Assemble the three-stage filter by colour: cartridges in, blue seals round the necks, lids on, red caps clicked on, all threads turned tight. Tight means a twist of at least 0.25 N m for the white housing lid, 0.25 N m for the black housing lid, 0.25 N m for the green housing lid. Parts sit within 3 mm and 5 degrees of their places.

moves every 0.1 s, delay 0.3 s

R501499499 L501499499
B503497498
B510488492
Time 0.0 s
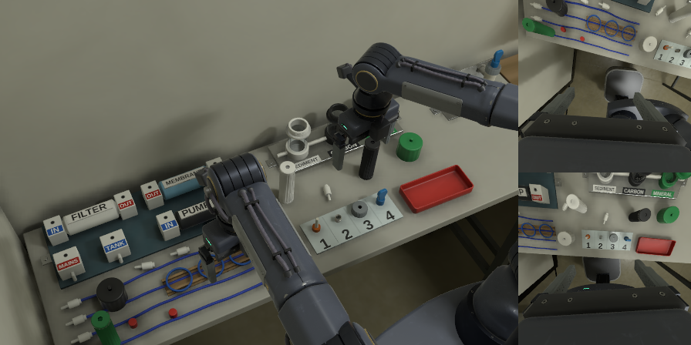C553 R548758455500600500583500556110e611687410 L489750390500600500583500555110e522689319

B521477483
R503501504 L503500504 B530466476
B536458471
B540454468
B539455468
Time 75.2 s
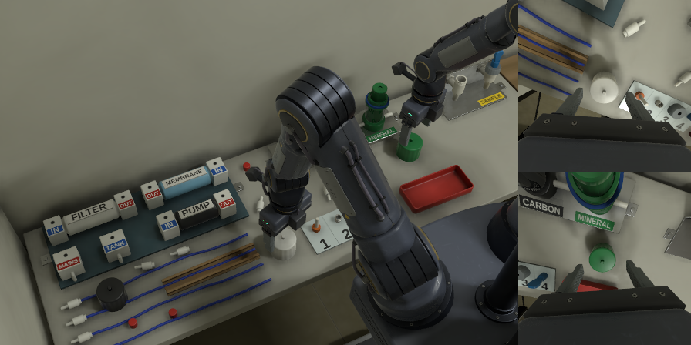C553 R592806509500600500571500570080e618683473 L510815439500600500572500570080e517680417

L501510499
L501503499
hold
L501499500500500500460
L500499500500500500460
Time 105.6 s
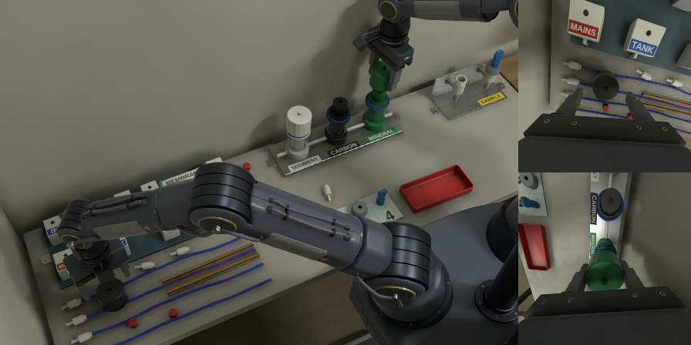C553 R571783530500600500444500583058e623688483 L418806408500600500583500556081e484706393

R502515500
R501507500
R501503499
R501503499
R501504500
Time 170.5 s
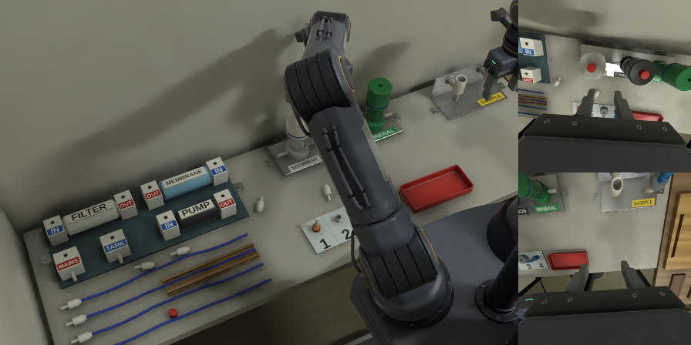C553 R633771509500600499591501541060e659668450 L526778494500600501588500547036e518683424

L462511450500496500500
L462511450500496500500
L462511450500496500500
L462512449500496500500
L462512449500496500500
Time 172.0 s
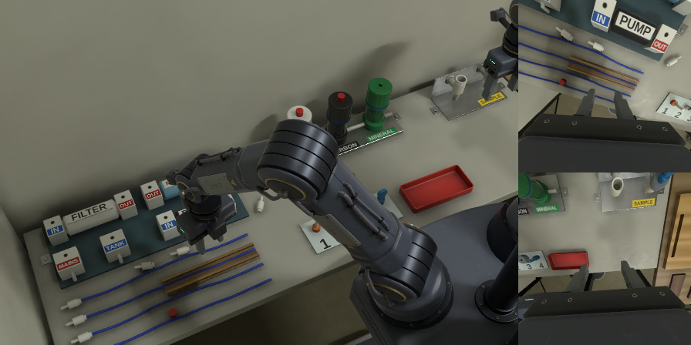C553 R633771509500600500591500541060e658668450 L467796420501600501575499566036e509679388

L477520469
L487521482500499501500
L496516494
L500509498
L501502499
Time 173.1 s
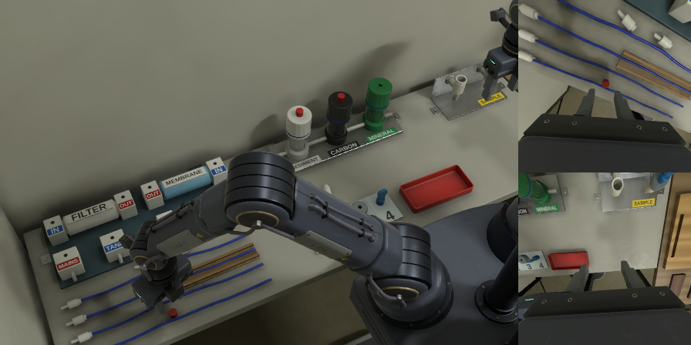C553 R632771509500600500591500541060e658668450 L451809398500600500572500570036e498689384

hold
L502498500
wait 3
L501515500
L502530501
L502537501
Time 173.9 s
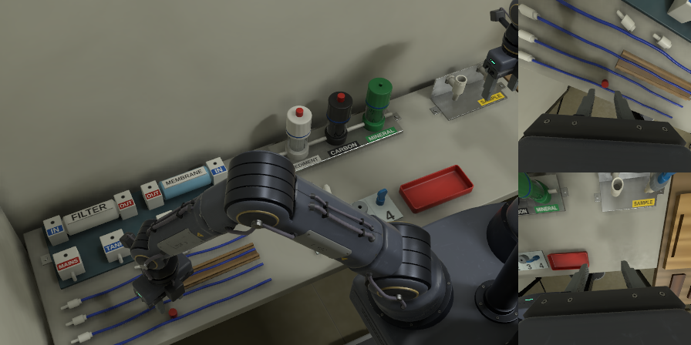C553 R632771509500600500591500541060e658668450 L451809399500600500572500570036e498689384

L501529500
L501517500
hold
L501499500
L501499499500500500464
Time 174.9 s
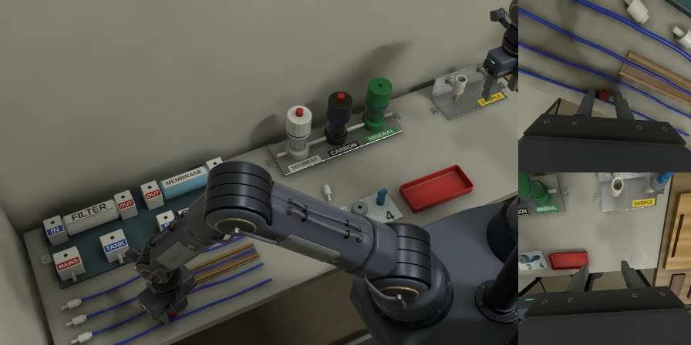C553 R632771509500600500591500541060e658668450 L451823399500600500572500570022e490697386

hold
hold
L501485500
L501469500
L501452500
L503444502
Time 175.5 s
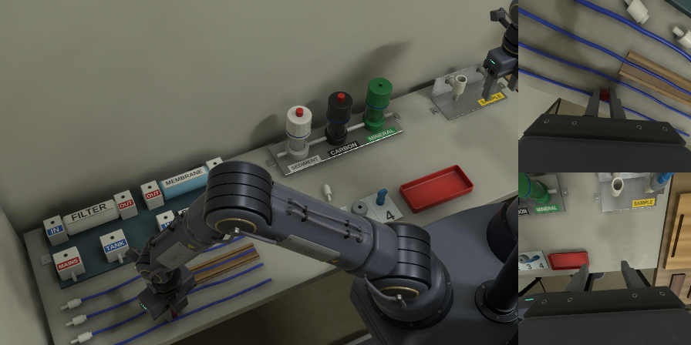C553 R632771509500600500591500541060e658668450 L451819399500600500572500570017e491696386

L512445512
L524454524
L535471537
L541484544
L545490547
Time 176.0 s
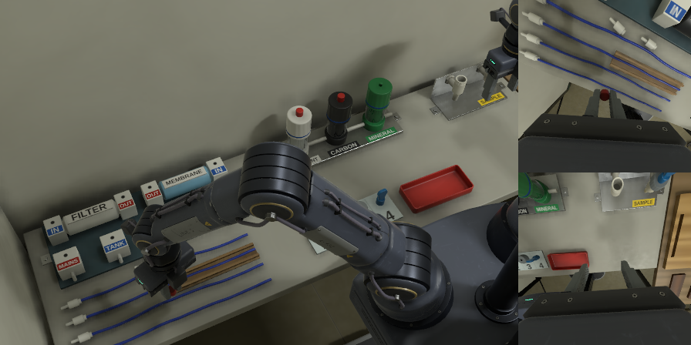C553 R632771509500600500591500541060e658668450 L456796404500600500572500570017e507681384

L545491547
L545491548
L545491548
L544491548
L545491548
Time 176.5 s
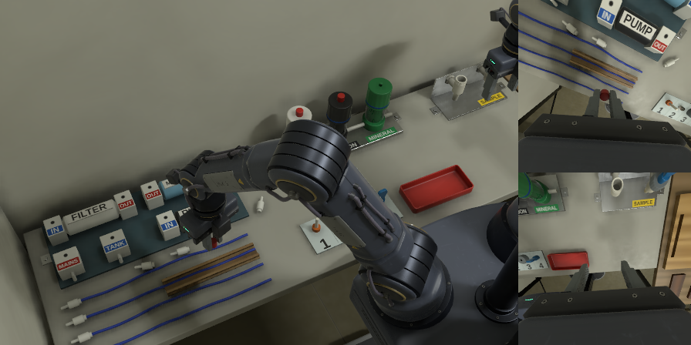C553 R633771509500600500591500541060e658668450 L480790431500600500572500570017e515676388

L545490549
L544491547e496503520
L544491548
L544491547
L545490548
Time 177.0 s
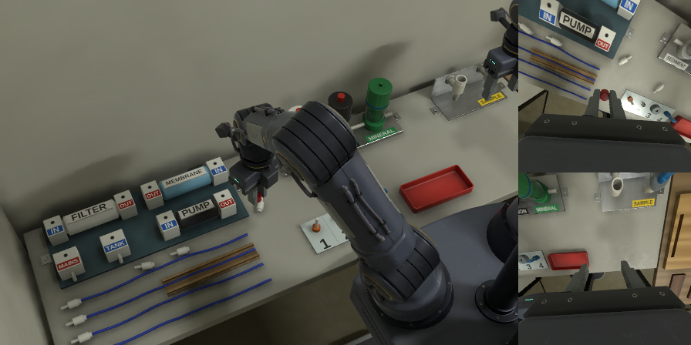C553 R633771509500600500591500541060e658668450 L501785453500600500572500569017e516675396

L545490548
L545491549
L544491548
L543491547
L544491547
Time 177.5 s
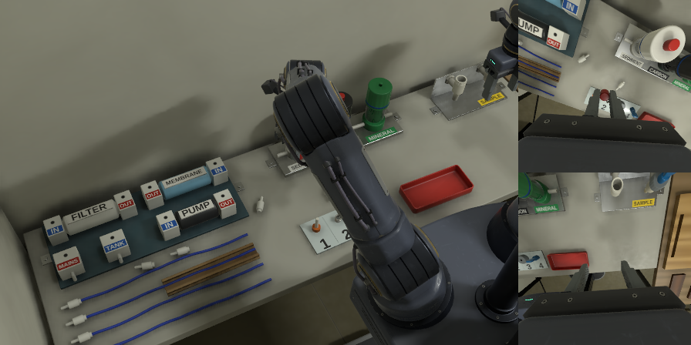C553 R633771509500600500591500541060e658668450 L524781478500600500572500570017e517679413

L545492548e516515543
L545493548e519518543
L543495547e523521543
L544498547
L543501546
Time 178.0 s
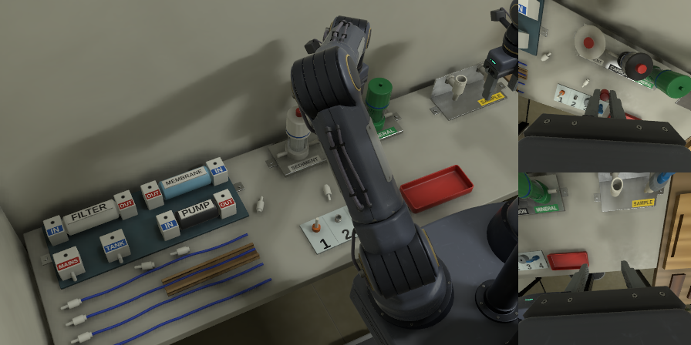C553 R633771509500600500591500541060e658667450 L549777505500600499572500570017e525685435

L539504543
L531505535
L523504525
L514501514
L507500507
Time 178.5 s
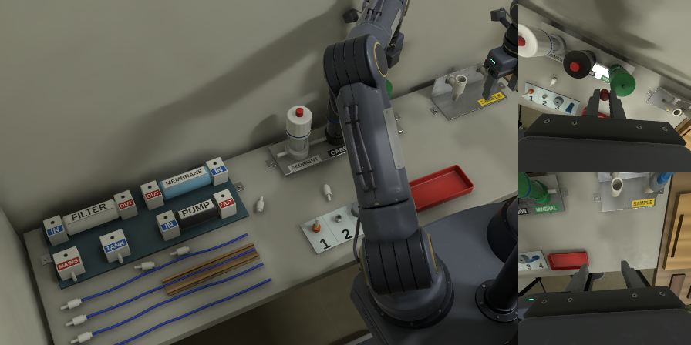C553 R633771509500600500591501541060e659668450 L568778527500600499572500570017e541698455

hold
hold
L499499499
hold
hold
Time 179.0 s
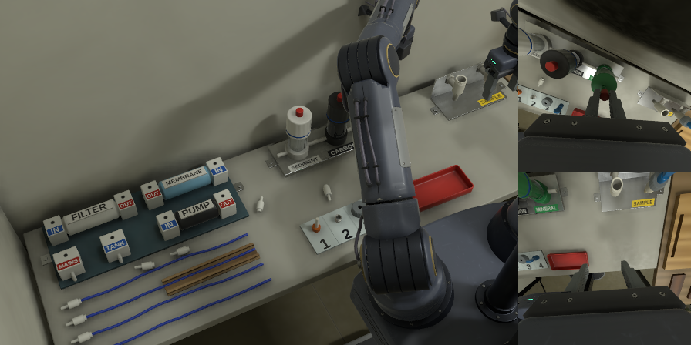C553 R633771509500600500591501541060e659668450 L571779530500600500572500570017e545702458

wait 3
L498499498
hold
hold
L500500498
hold
hold
L499504499
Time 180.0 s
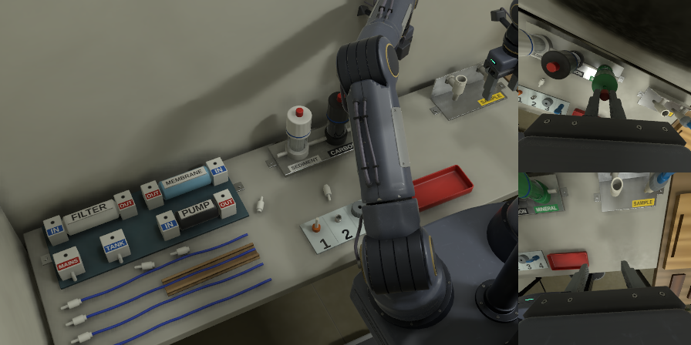C553 R633771509500600500591501541060e659668450 L571779530500600500572500570017e544702458

L498509500
L498511500
L499508499
L500507498
L500507498
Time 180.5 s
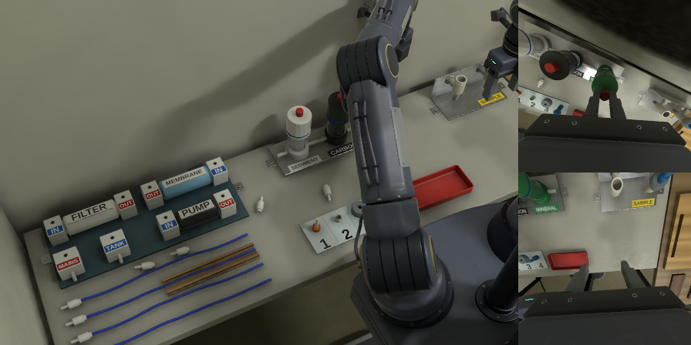C553 R633771509500600500591501541060e659668450 L570781530500600500572500570017e544703459

L500509499
L499511498
L499511498
L499514498
L499515498
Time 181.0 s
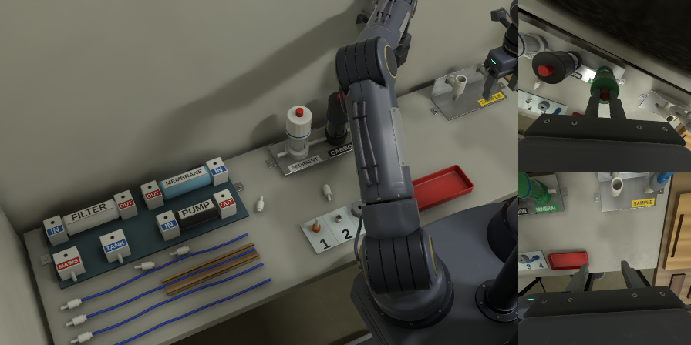C553 R633771509500600500591501541060e659668450 L571785530500600500572500570017e544704459

hold
hold
hold
L499505498
L499501498499500501510
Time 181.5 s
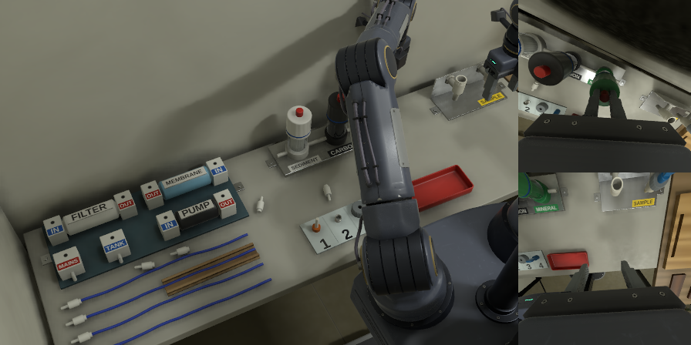C553 R633771509500600500591501541060e658668450 L571786530500600501572499570017e544704460

L499500498499500501509
L500500498500500500500
hold
hold
hold
hold
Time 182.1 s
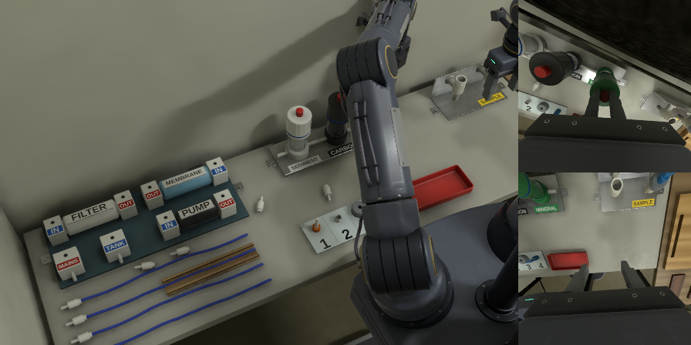C553 R633771509500600500591501541060e659668450 L570786530500600500572500570017e544704460

hold
L500498499
L500489499
L500481499500500500481
L500484499
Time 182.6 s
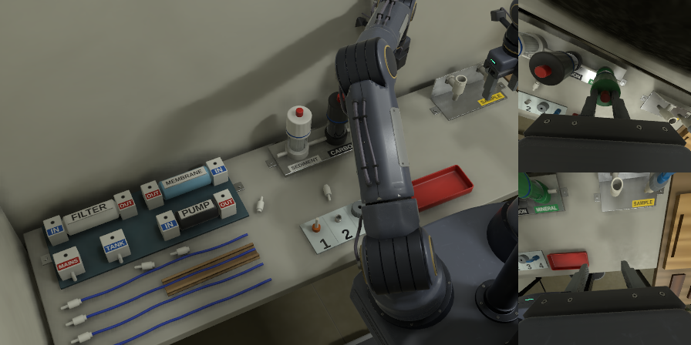C553 R633771509500600500591501541060e659668450 L570786530500600500572500570026e544704460

hold
L499499499
hold
L499502498
L500506498
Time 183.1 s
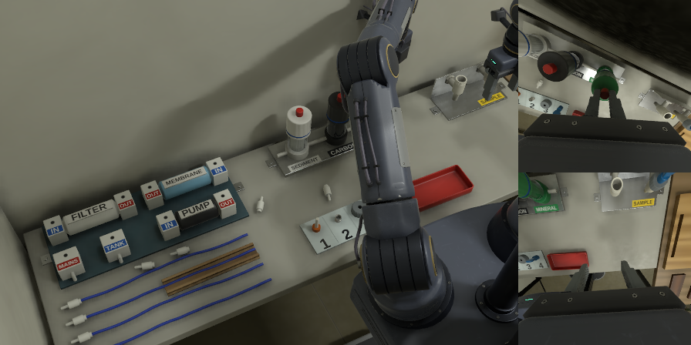C553 R633771509500600500591501541060e659668450 L570781530500600500572500570016e545703459

L500509499e496506503
L500510499
L499510498
L499512498
L499512498
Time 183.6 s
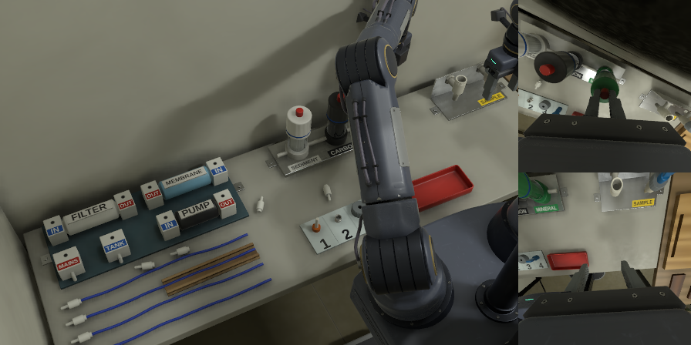C553 R633771509500600500591501541060e659667450 L571784530500600500572500570016e544704459

hold
hold
L499514498
L499515498
L499516498
L499517498
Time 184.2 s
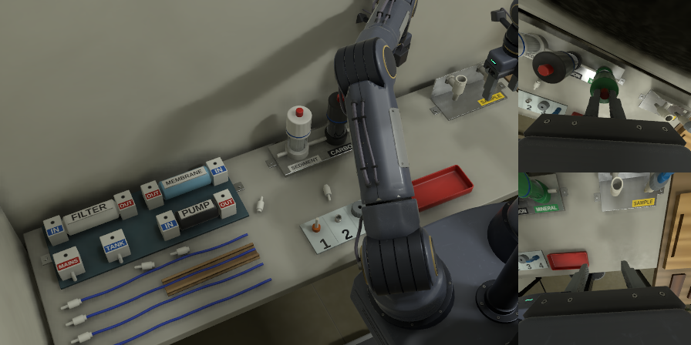C553 R633771509500600500591501541060e658667450 L571784530500600501572499570016e544704460

hold
hold
L499504498
L498489496499500500540
L493471489499502500540
L485454479501504500540
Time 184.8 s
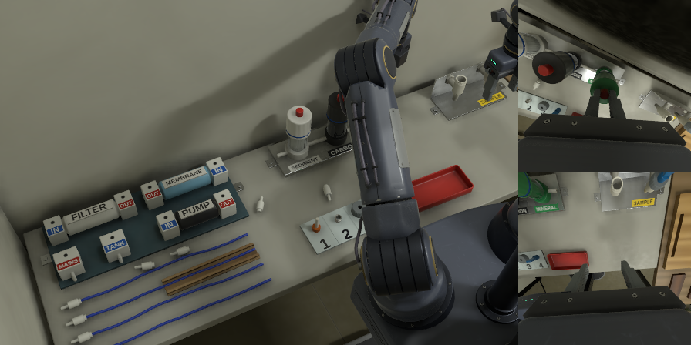C553 R633771509500600500591501541060e658668450 L571784530500600501572500570016e544704460

L474458463501506501540
L467475453500508500540
L464484450499510500540
L463486449499510500540
L463485447499510500535e472477450
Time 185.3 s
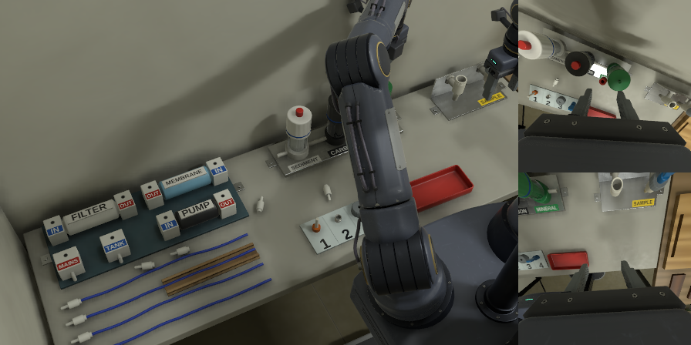C553 R633771509500600500591501541060e659667450 L561769518500600501577500564060e535690446

L463485447500510500500e475480449
L464486449500510500500
L467487454499509500500
L474489463499507500500
L482492473499505500500
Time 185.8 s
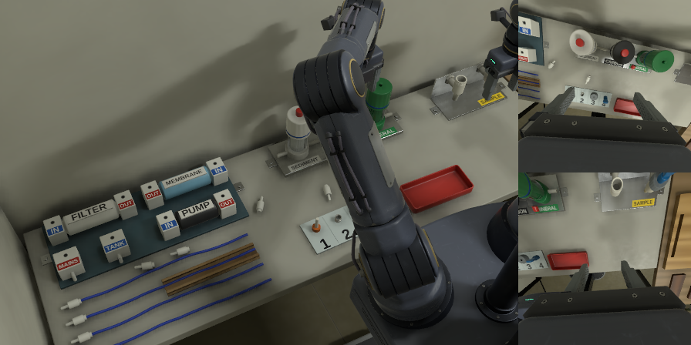C553 R633771509500600499591501541060e658667450 L542762492500600501587500549110e522678420

L489495483
L494497491500501500500
L497499496500501500500
hold
hold
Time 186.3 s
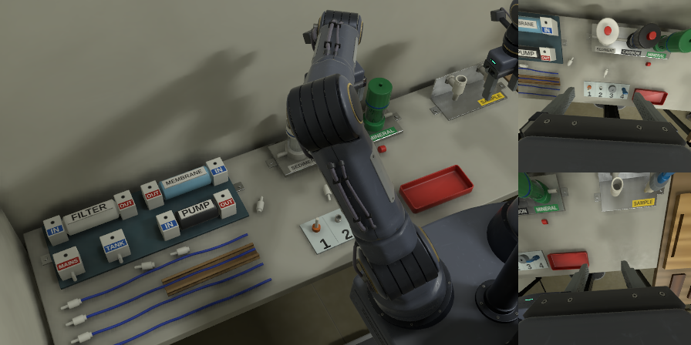C553 R633771509500600499591501541060e658667450 L533758480500600500591500542110e521674406

hold
hold
hold
L501500499
hold
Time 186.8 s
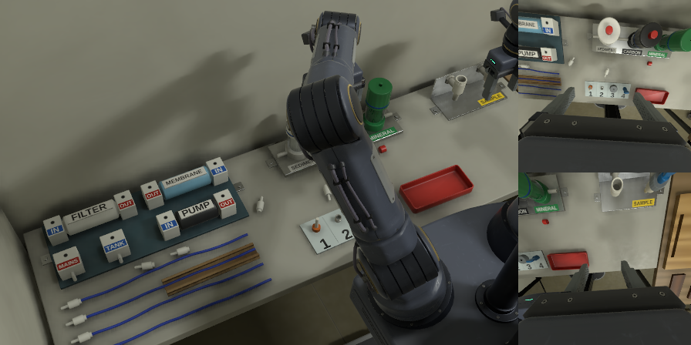C553 R633771509500600500591500541060e658667450 L533759479500600500591500542110e521674406

hold
L501499499
hold
L501500500500501500460
L505505503503505500460
L510511506506510500460
L516517509509516499460
L521521512511521499460
L523523514512523499460
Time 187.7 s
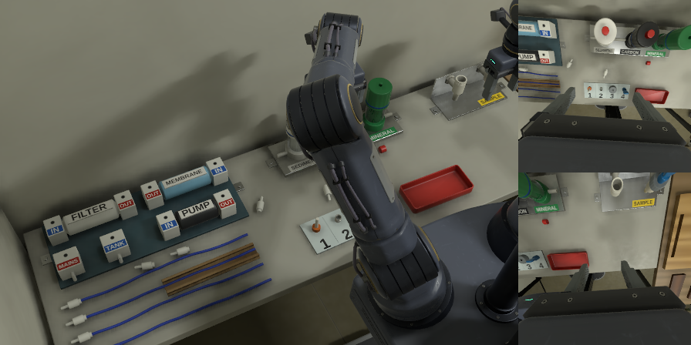C553 R633771509500600500591500541060e658667450 L535761481500600504594498535093e521675407

L523524514512524498460
L524524513513524498469
L525524514513525498500
L525524513513524498500
L525524513513524498500
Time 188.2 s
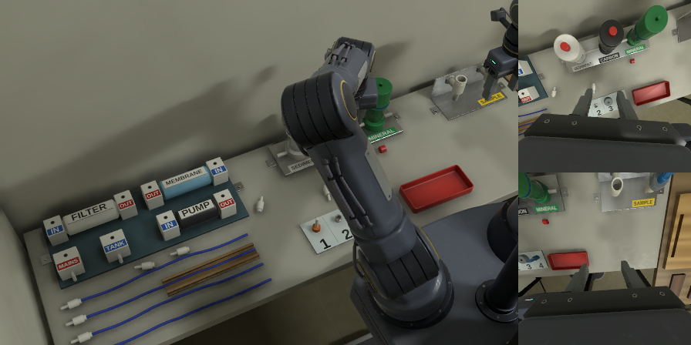C553 R633771509500600500591501541060e658667450 L547773488509597522600492495030e518677411

L525523513513524499500
L525523513513524499500
L525523513513524498500
L526524512513524498500
L525524512513524498500
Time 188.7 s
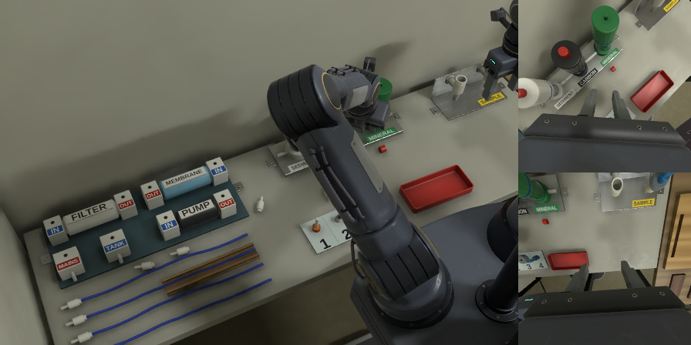C553 R633771509500600500591501541060e658667450 L561787496526589538585497448028e514684422

L524525512512523498500
L519530511510519499500
L514534511508515499500
L507533509505509499500
L501530507
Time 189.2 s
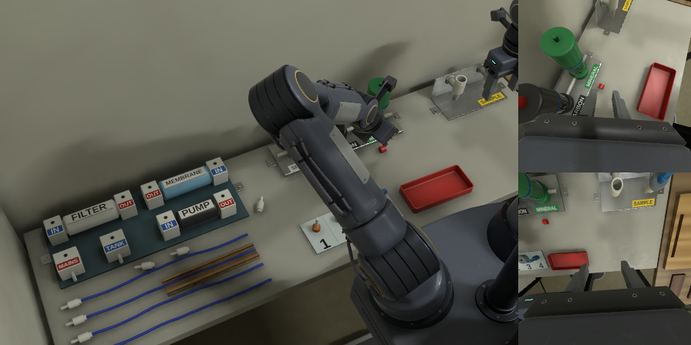C553 R633771509500600500591500541060e658667450 L572799502543581541561507421028e506700436

L498520503
L499510501
hold
L500500500
hold
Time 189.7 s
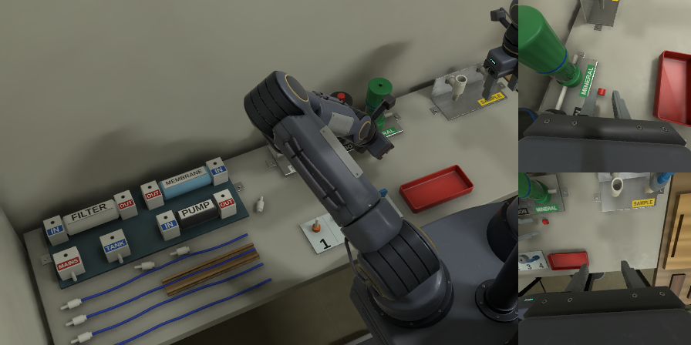C553 R633771509500600500591500541060e658667450 L573812505547578541555510417028e505710444

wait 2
L500506501
L501513504500499501500
L501517505
L502515505501498500500
L501513504
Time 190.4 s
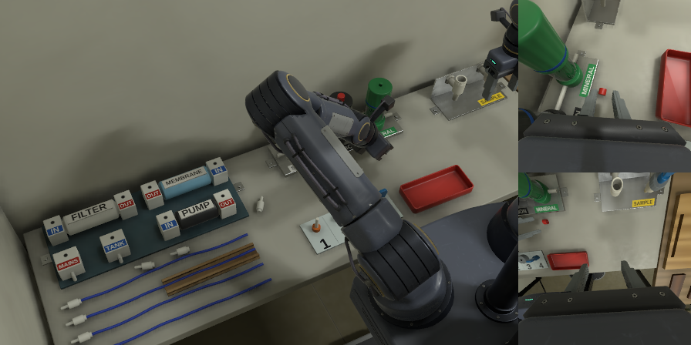C553 R633771509500600500591500541060e658667450 L573815507547579541555510417028e507711446

L503509503
L503507502
L503504501
L502502501
L501501500
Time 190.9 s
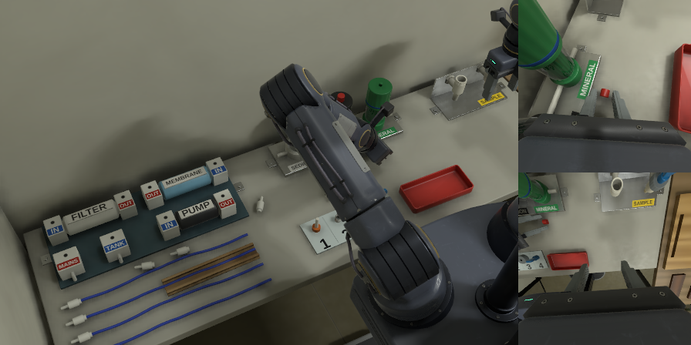C553 R633771509500600500591500541060e658667450 L574821509546578542557511418028e512713452

L500500499
hold
L500500499500500500485
hold
hold
hold
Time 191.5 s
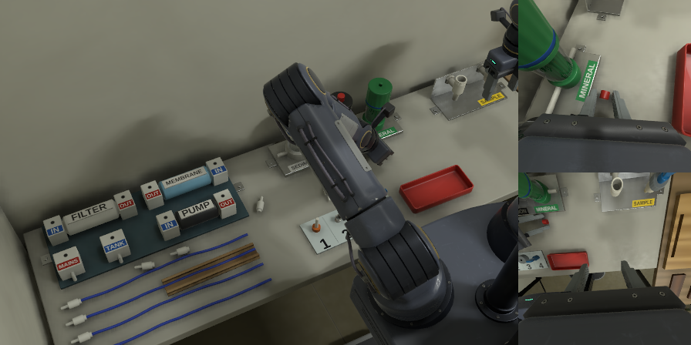C553 R633771509500600500591501541060e658667450 L575822509546578542557511418028e513714453

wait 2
L501497498
L503488493
L505479488499500501500
L503479486497500505500
L499486488494501509500
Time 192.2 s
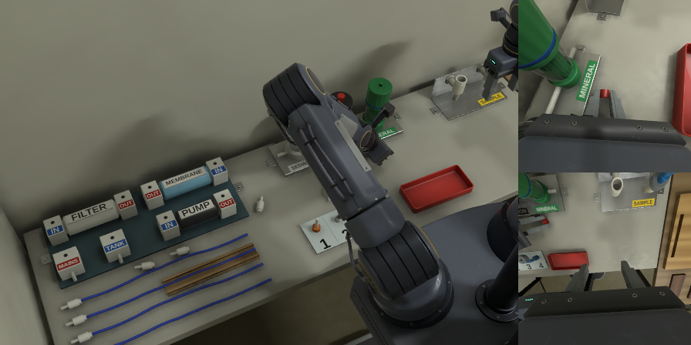C553 R633771509500600500591501541060e658667450 L575822509546578542557511418017e514712452

L497493490492501512500e512485496
L494498491490501514500e514490500
L493500492490501516500e518491504
L492501492489501516500e519493506
L491502493489500517500e521496508
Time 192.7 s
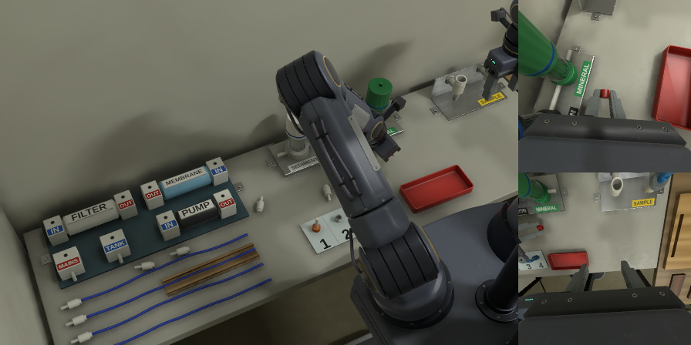C553 R633771509500600500591500541060e659668450 L574814503533589533554511417017e521701449

L491503492489501517500
L491502493489501517500
L491502493489501516500
L490502493490501517500
L490502493490501517500
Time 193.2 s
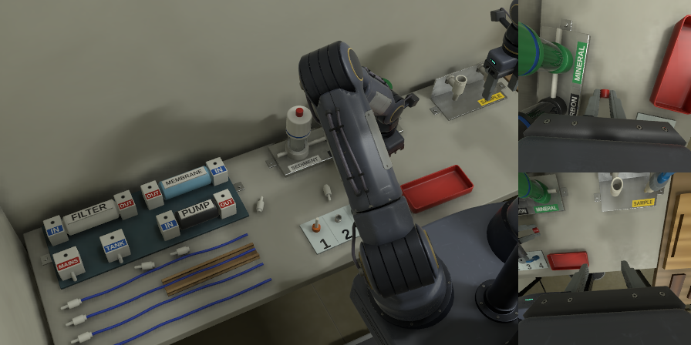C553 R633771509500600500591501541060e659667450 L570815500508598516550510414017e531699453

L491502493489501517500
L491502493489501517500
L491501493489501517500
L490500493489500516500
L490500493489500516500
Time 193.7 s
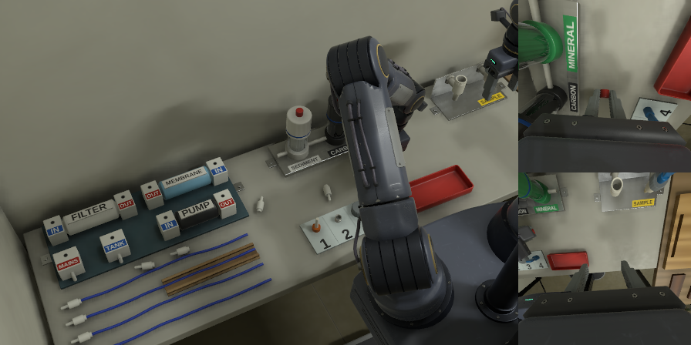C553 R633771509500600500591501541060e659667450 L565817497476597495546507411017e544703459

L491500493490501517500
L491499493490502517500
L491499493490501516500
L492499494491500514500
L494499496492500511500
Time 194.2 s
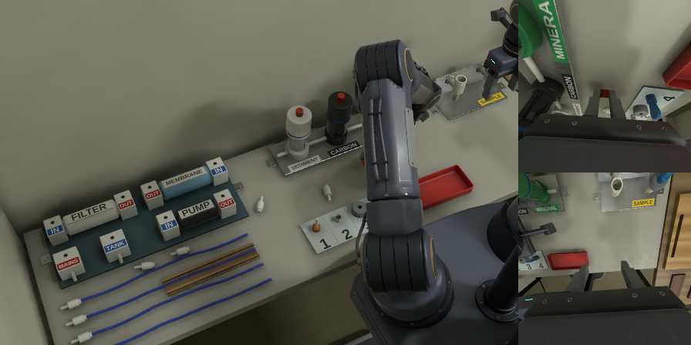C553 R633771509500600500591501541060e659667450 L561817494448583479543503410017e557711465

L496499497495501508500
L498499498498501504500
hold
L499499499
L499500499500500500500
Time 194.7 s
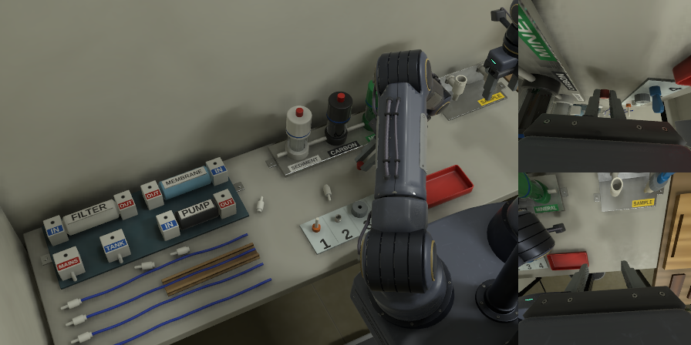C553 R633771509500600500591501541060e659667450 L558817492435570470542500409017e565718467

hold
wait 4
L499499498
hold
hold
hold
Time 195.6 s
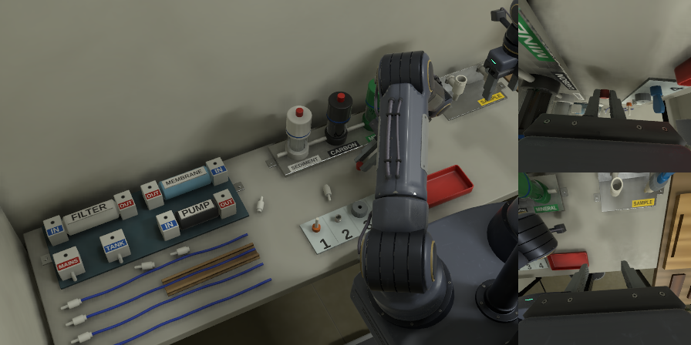C553 R633771509500600500591501541060e659667450 L558817492434569470541500409017e565718467

L499507499
L499514499
L499514499
L500508499
L500503499
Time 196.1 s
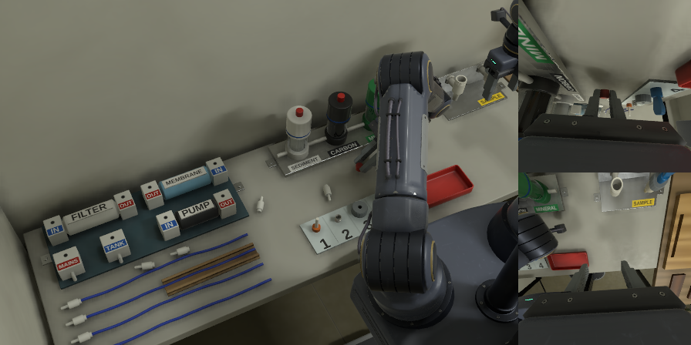C553 R633771509500600500591501541060e659667450 L558820492434569470542500409017e565720468

L500501499500500500519
hold
hold
hold
hold
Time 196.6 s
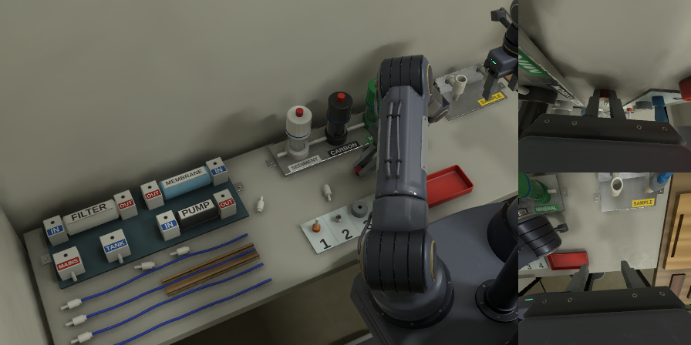C553 R633771509500600500591501541060e659667450 L558822492434569470542500409017e566722469

hold
L500499499501500499500
L500494499503499494500
L501488499506498488500
L501486499509495482500
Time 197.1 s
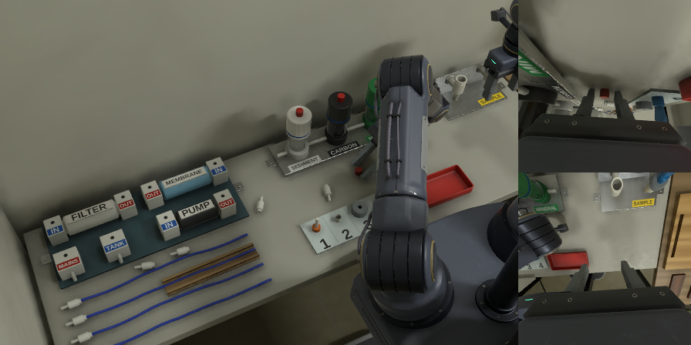C553 R633771509500600500591501541060e659667450 L558822492435570470542500409036e566722469

L502487498512492478500
L500489498514489476500e447469479
L500490498515488476500
L500491498515487477500
L500491499515488479500
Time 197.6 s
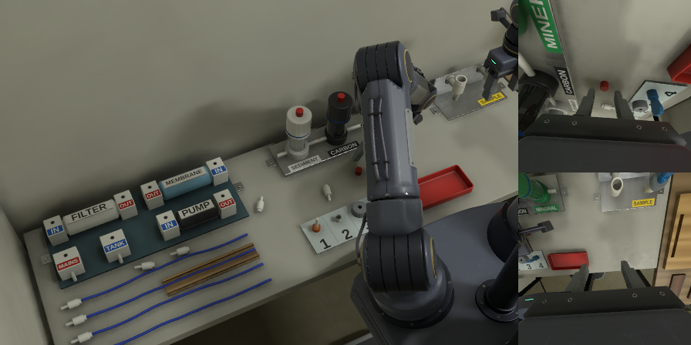C553 R633771509500600499591501541060e658667450 L559816492463590479551501414036e547706462

L500493499513490484500
L500494499509493489500
L500497499505495493500
L499498500503497496500
L500499499
